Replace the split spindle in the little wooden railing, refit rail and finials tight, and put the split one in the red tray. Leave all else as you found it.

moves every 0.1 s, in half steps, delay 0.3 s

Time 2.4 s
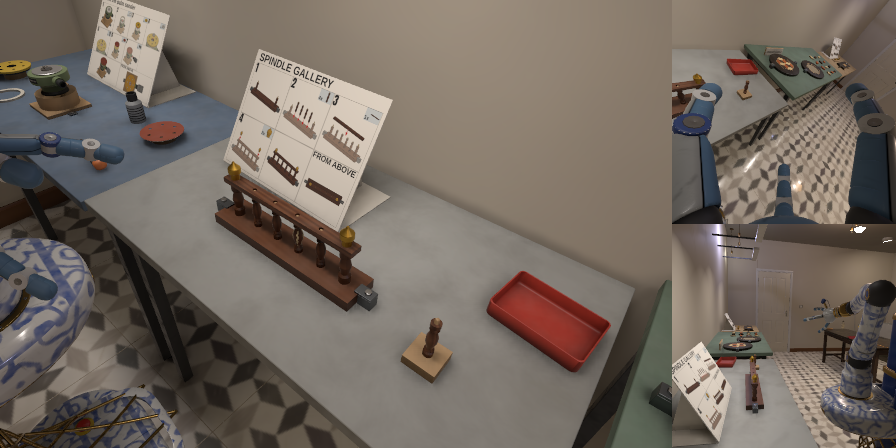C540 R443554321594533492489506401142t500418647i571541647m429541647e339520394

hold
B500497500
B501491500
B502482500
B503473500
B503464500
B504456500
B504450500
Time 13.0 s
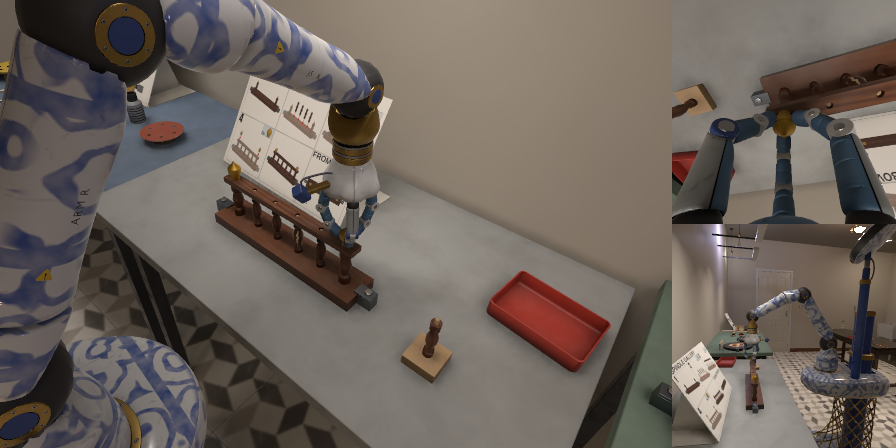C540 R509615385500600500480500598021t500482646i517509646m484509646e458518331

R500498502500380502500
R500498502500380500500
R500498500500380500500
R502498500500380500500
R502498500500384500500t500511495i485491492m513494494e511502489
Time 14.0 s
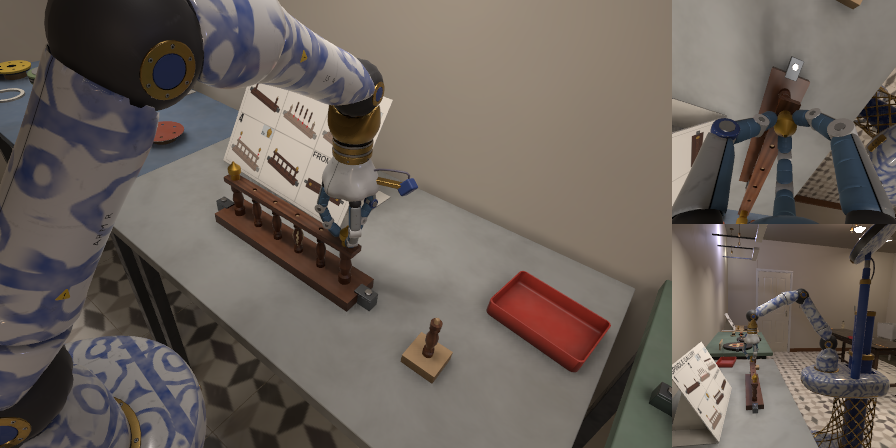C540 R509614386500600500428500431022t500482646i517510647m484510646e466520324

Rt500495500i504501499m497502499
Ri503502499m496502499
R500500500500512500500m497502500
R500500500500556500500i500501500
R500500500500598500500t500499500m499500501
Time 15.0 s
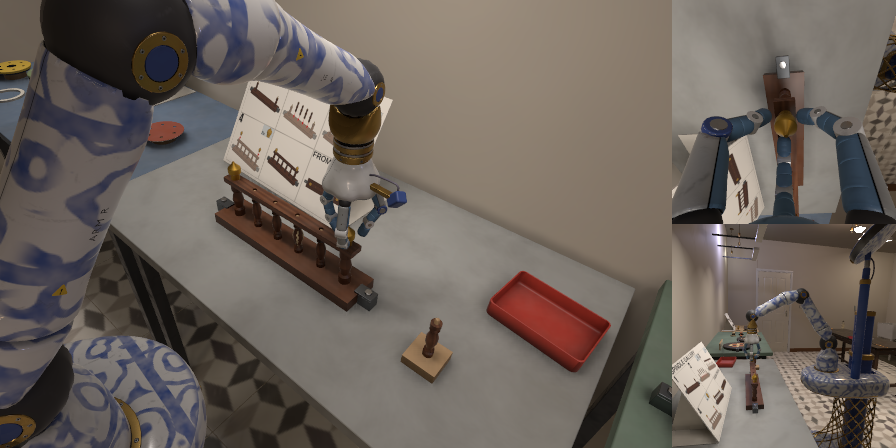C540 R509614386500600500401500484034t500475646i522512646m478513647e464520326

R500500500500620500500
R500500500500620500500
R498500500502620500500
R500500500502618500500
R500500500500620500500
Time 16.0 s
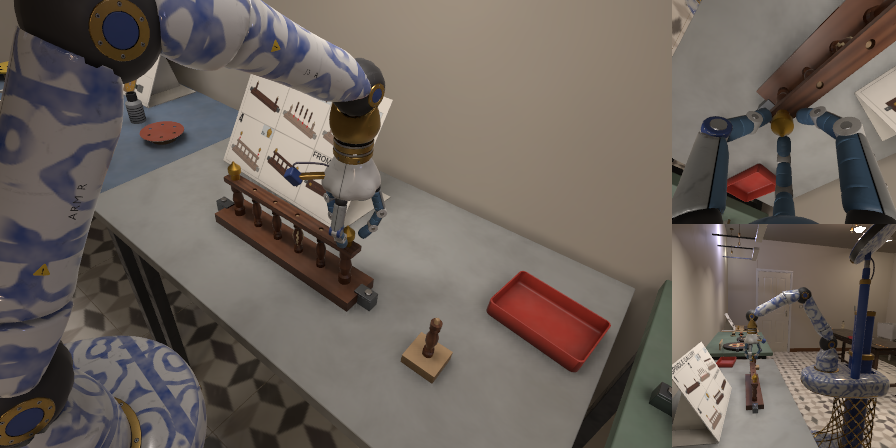C540 R509614386500600500550500587034t500475646i522512646m478513647e456519333

R500500500502620500500
R500500500500620500500
R500500500500620498500
R500500500500620498500
R500498498500620500500e479506521
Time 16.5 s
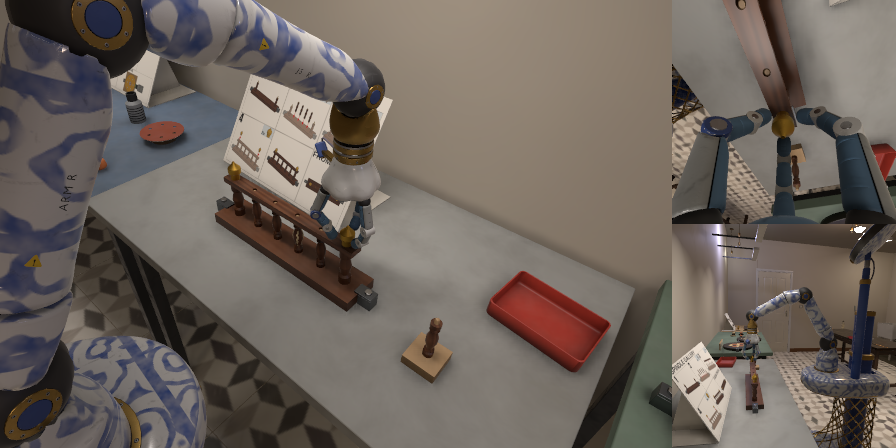C540 R509614386500600500600500493034t500475646i522512646m478513647e452519337

R500500500500620500500
R498500500500620498500
R500500500500620498500
R500500498500620498500
R500500500500618500500
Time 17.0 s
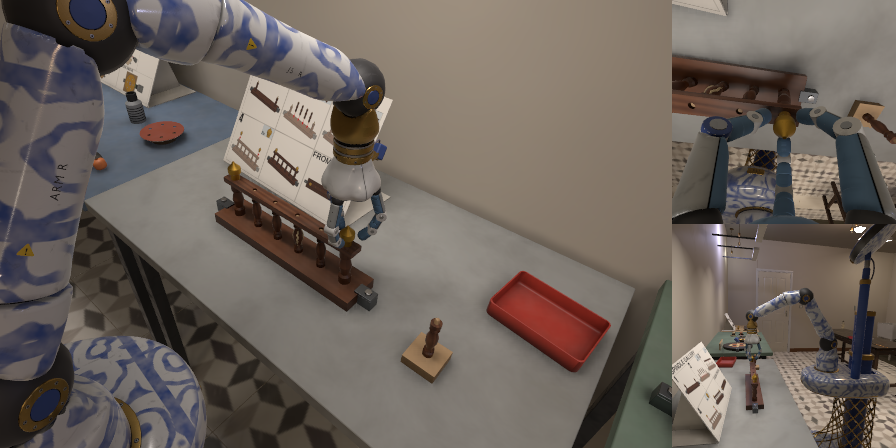C540 R509614386500600500537500407034t500475646i522512646m478513647e448521342

R500500500500614500500t500503500i498499500m503498500
R500500500500594498500t500505500i496498500m505497500
R500500500500568498500
R500500498500534500500t500505500i496498500m505497500
R500500500500510500500t500505500i496498500m505497500
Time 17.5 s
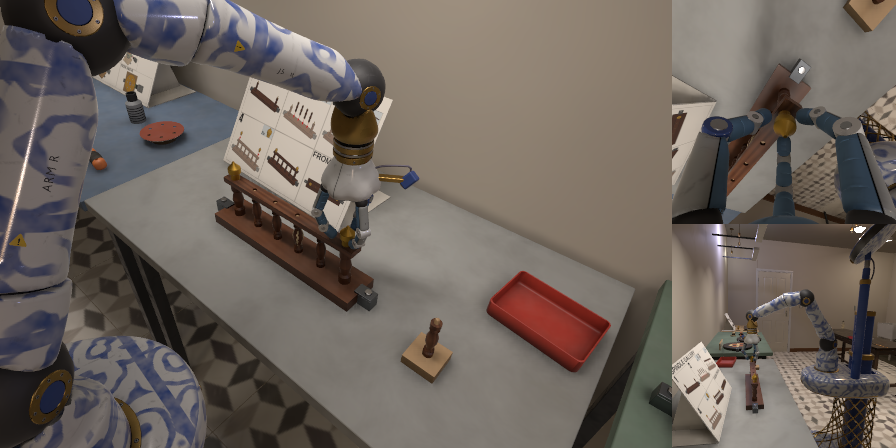C540 R509614386500600500435500424032t500476646i521512646m479512647e443523348

Rt500501500i499500500m501499500
Rt500505497i492495496m508495495
R500500500500488500500t500511495i485491492m515491491
R500500500500446500500t500515493i480489489m519489488
R500498500500402502500t500514493i481489489
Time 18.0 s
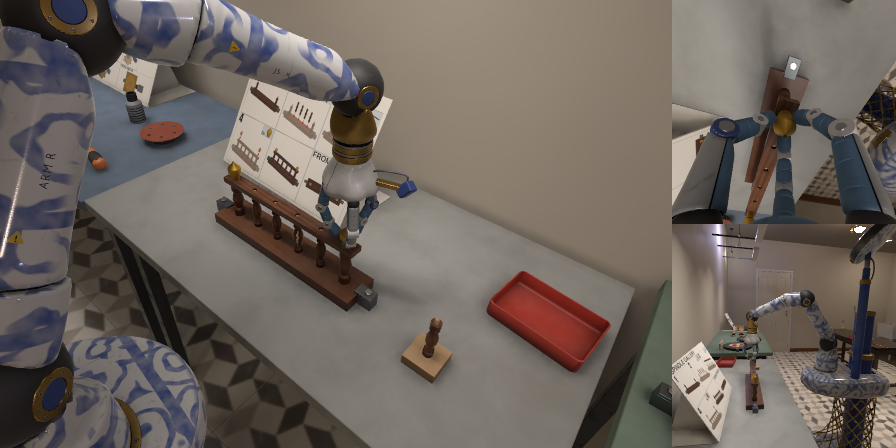C540 R509614386500600500420500440024t500481647i518511647m483510648e441524350

R500498500500384502500
R500498500500380500500
R500498500500378500500i483489490
R502498500500378500500
R502498500500380500500
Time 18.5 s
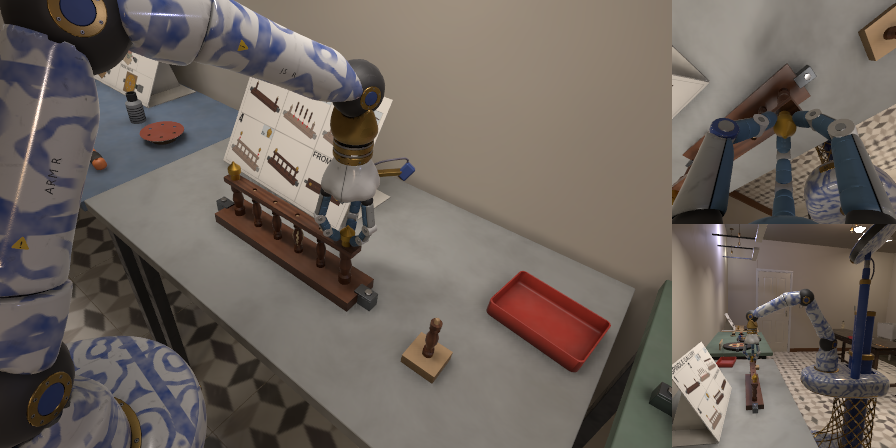C540 R509615386500600500478500402021t500482646i516510646m484509646e444522346

R502498500500382502500
R502498502500380502500
R502498502500380500500i484488490m520491489
R502496502500380500500
R502496502500380500500
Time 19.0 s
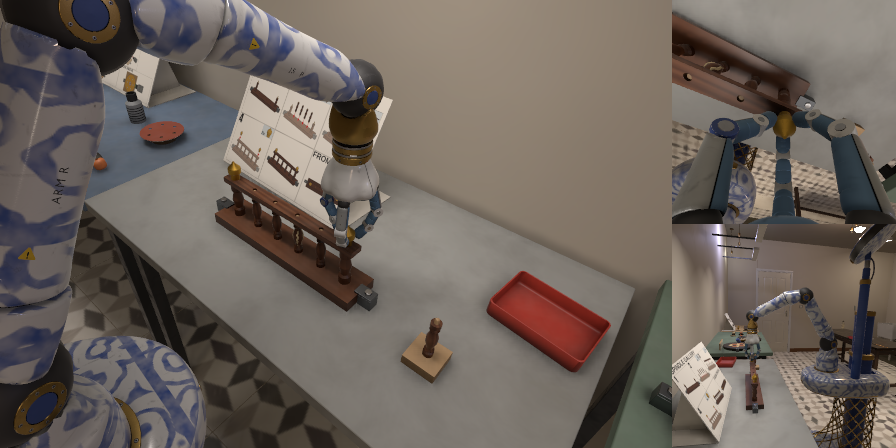C540 R509615385500600500571500430021t500482646i516510646m483508646e449520340

R502498502500380502500
R500498502500380502500
R502496502500380500500m521493489
R500496502500380500500
R500498502500380500500
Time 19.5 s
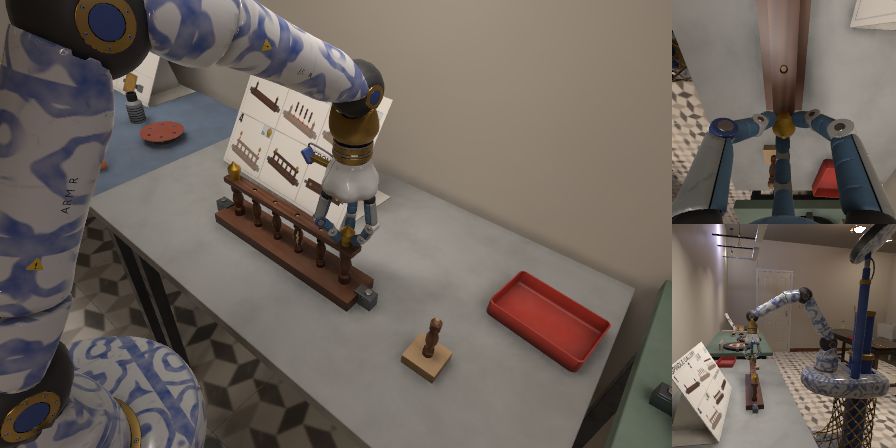C540 R509615385500600500590500544021t500482646i516510646m483508646e453519336

R500496502500378500500
R500496502498380500500
R500496502498380500500
R500496502500380502500
R500496502500380502500
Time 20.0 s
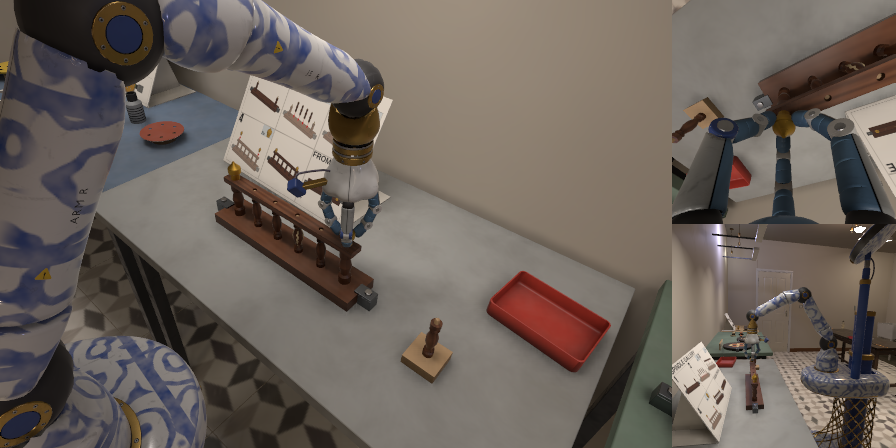C540 R509614385500600500498500600021t500481646i516509646m484508646e457519331

R500496502500382500500
R500496500500380500500m518492490
R500496500500380500500e510500491
R502496500500380500500
R502496500498380500500m517490490
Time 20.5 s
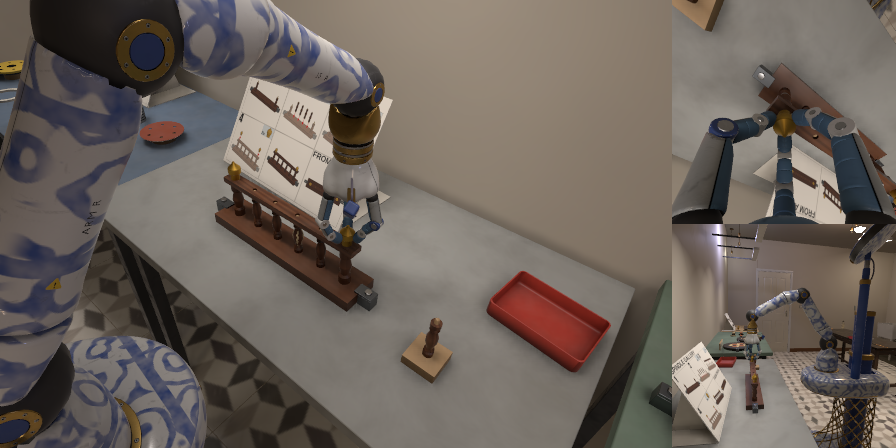C540 R509614386500600500409500542021t500482646i518509646m486509646e462519328

R502496500498386500500t500509496i487492494m512493494
R502496500500406500500t500502499i496497498m504498498
R502496500500432500500t500499500i501499500m500500499
R502498500500466500500t500498500i502499499m500500499
Rt500497500i502500499m500500499
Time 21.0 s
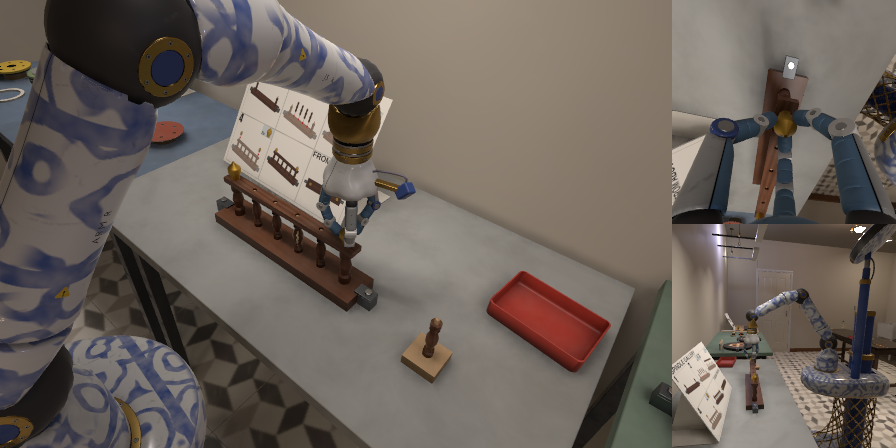C540 R509614386500600500415500447021t500482646i518510646m485510646e465520325

Rt500496500i502501499m500501499
R500500498500500500500i503502500m499501499
Rt500498500i502501500
R500500500500512500500
R500500500500554500500
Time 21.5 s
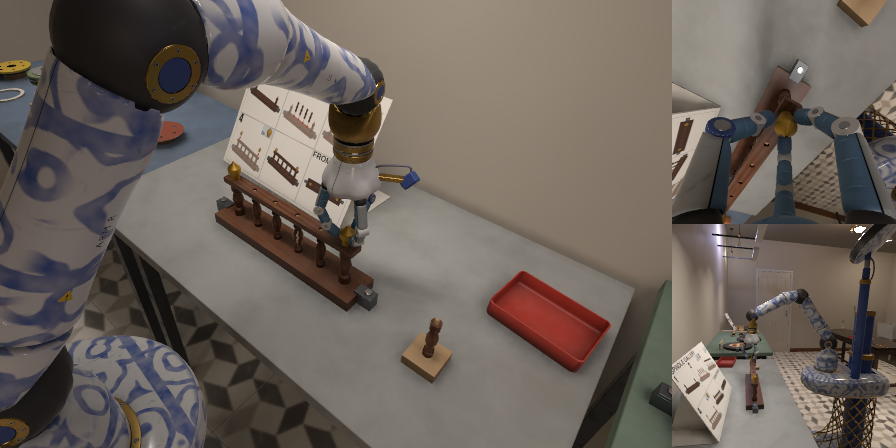C540 R509614386500600500436500423028t500479646i520511646m482512646e467520323

R498500500502596500500
R498500500502616500500
R500498500500622500500t500499500m498501500
R500498500500622500500t500498501i500501501
R500500500500618500500m498500501
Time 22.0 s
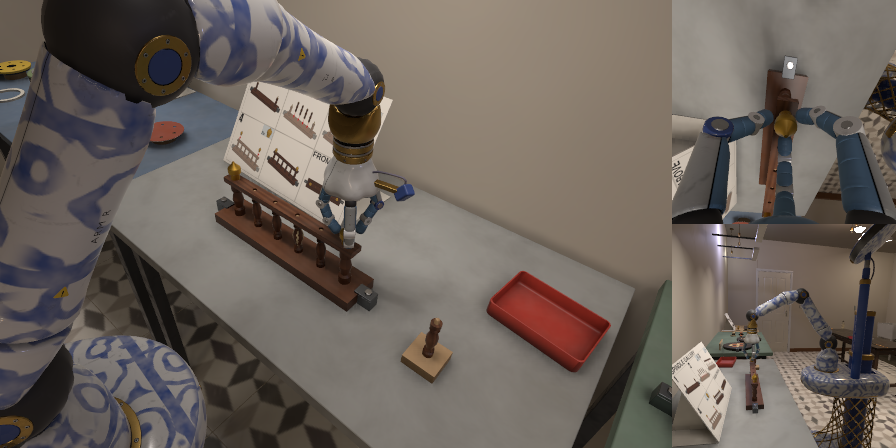C540 R509614386500600500407500462031t500477646i522511646m481512646e465519325

R500500500500620500500
R500500500500620498500
R500500500500620498500
R498500500502618500500
R500500500502620500500
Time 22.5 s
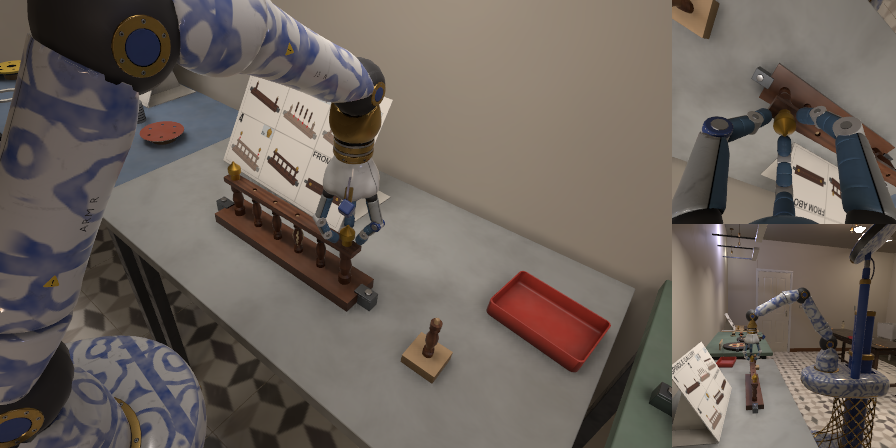C540 R509614386500600500426500568034t500475647i522512647m479513647e461519329

R500498500500620500500
R500498500500620500500
R500500500500620500500
R500500498500620500500
R500500500500620498500
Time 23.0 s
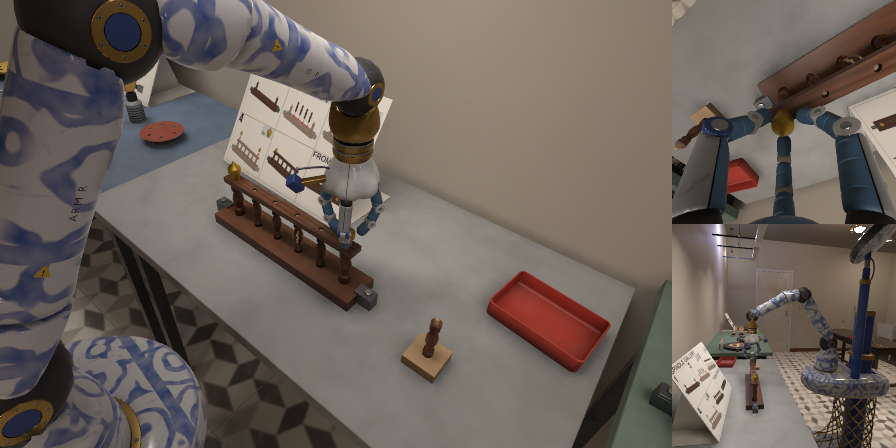C540 R509614386500600500529500596034t500475647i522512647m479512647e457519332

R500500500500620498500
R498500500502620498500
R500500498502620500500
R500500500502622500500
R500500500500620500500
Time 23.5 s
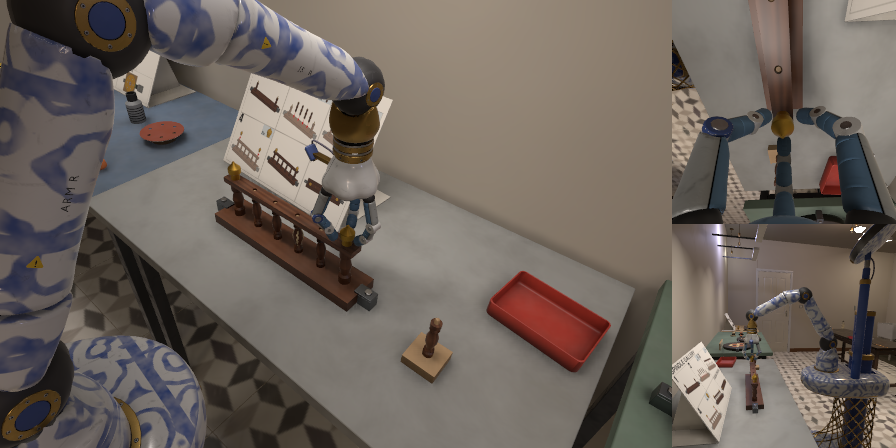C540 R509614386500600500599500516034t500475647i522512647m479512647e453519336

R500500500500618498500
R500500500500618498500e477506523
R500500500500620500500
R500500500500620500500
R500500498500620498500
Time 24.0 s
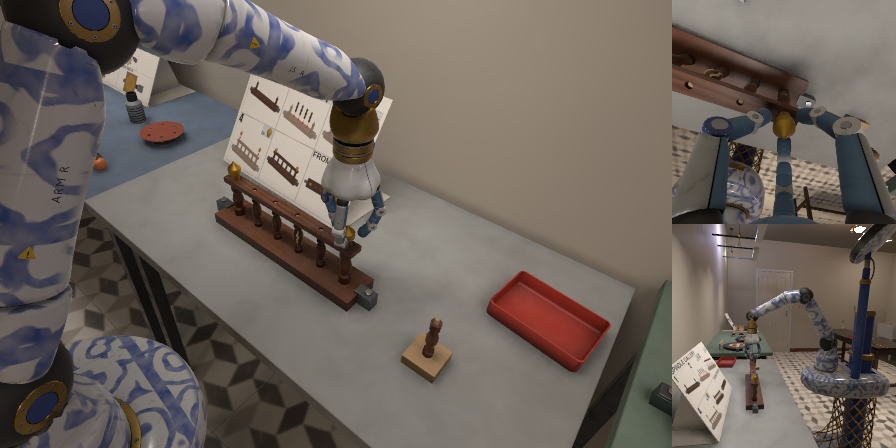C540 R509614386500600500557500418034t500475647i522512647m479512647e449520340

R498500498500620498500
R500498500500614500500t500504500i497498500m503498500
R500500500500594500500t500505500i495498500m505497500
R500500500500568500500t500505500i495498500
R500500500500534500500t500505500i495497500m505497500
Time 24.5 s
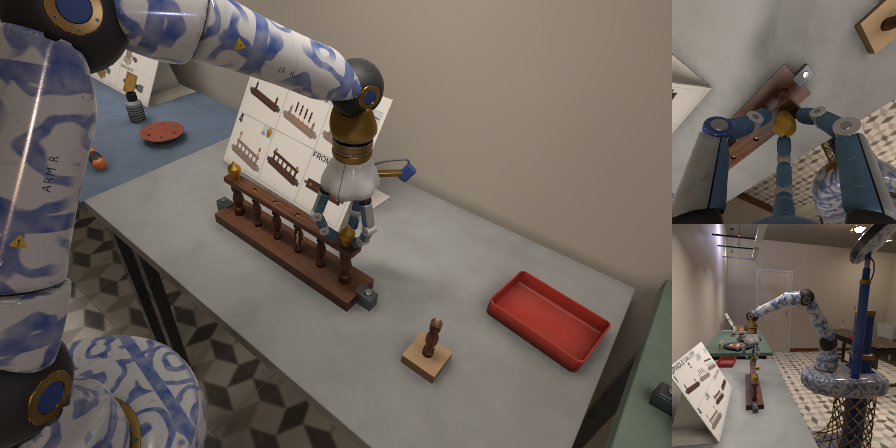C540 R509614386500600500451500413034t500475647i522512647m479512647e444522346

R500500500500510500500t500505500i499500500m505497500
Rt500503499i495497498m505497498
Rt500508495i487493493m512493493
R500500500500488500500t500511494i484491491m514492491
R500500500500446500500i485492492m513492492
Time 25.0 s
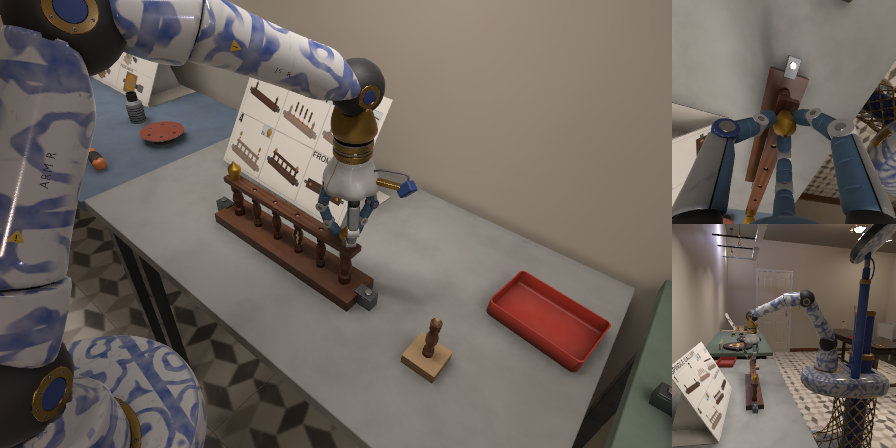C540 R509614386500600500420500441023t500481648i518511648m484510648e441524349

R500498500500402500500i486492493m513493493
R502498500500382500500i485491492m514493492
R502498500500380500500t500512494i484490491m516492491
R502498500500380500500t500513494i482488490m518490490
R502498500500380500500t500514493i482488489m519490489
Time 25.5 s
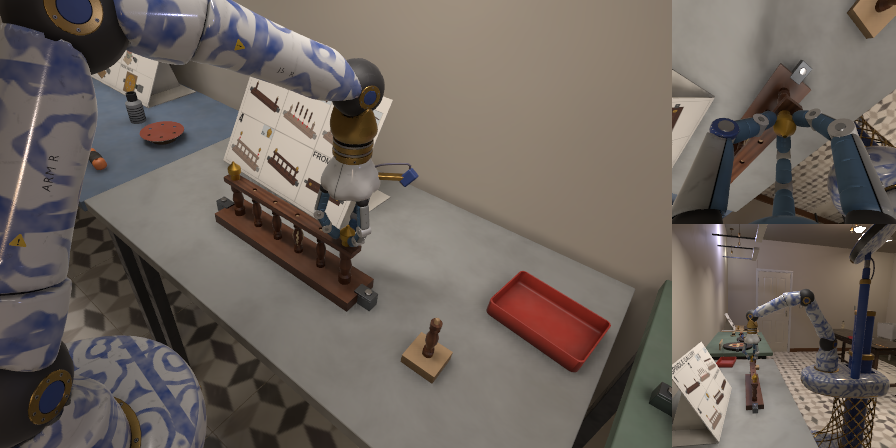C540 R509614386500600500458500409021t500482646i517510646m484509646e443522347

R502498500500380500500
R502498502500380502500m520491489
R502498502500380502500
R502498502500380500500
R502496502500380500500
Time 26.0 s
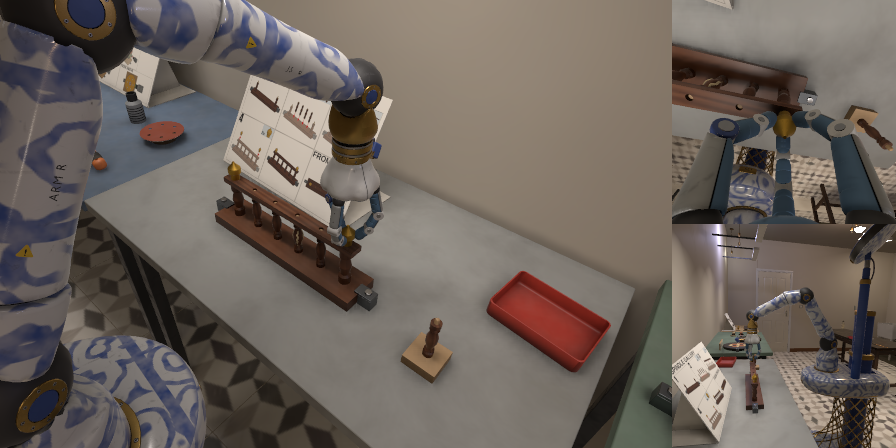C540 R509614385500600500563500423021t500482646i516510646m484508646e448520341

R502496502500380500500
R502498502500380500500
R502498502500380502500i484488490m521492489
R502496502500380502500
R500496504500380500500
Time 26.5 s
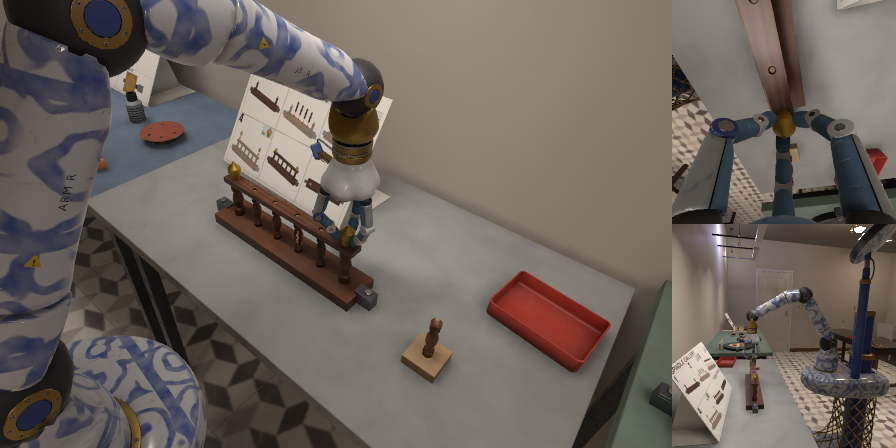C540 R509614385500600500597500523021t500482646i516510646m484508646e452519336

R500496504500380500500
R500496502500380500500
R500496502500378500500
R500496502498378500500
R500496502498380500500
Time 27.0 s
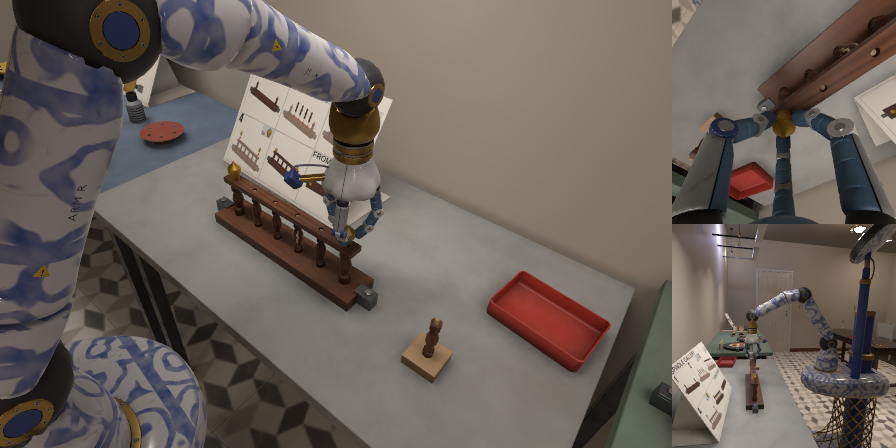C540 R509614385500600500521500598021t500481646i517509646m485508646e457518332

R500496502500382502500
R500496500500382502500i481490490m518492490
R500496500500380500500
R500496500500380500500
R500496500500380500500e510502491
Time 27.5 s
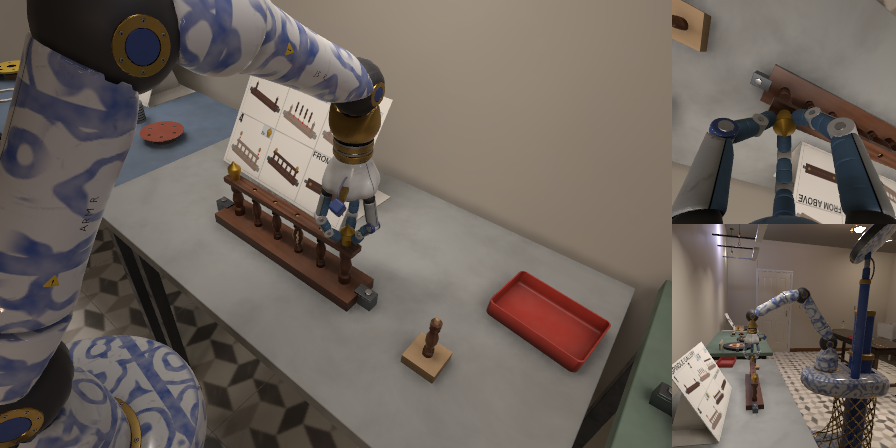C540 R509614386500600500421500561021t500482646i518509646m486509646e461519328

R500496500498380500500
R500496500500384500500t500510496i486492493m513493493
R502496500500406500500t500503499i496497498m504498498
R502496500500432500500t500499500i501500500m499500500
R502498500500464500500t500498500i502500500
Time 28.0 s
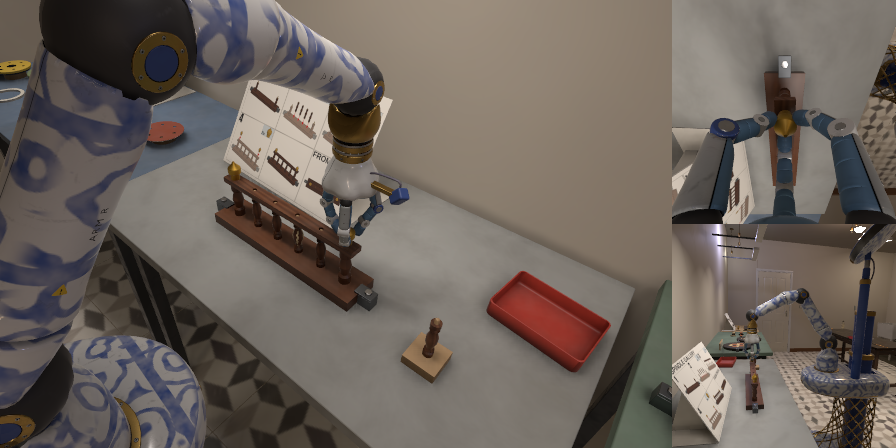C540 R509614386500600500406500466021t500482646i518510647m486509646e464519325

Rt500497500i502500500m500500499
Rt500497500i502500500m500501499
Rt500496500i503501500m499502499
Rm498502499
R500500500500516500500
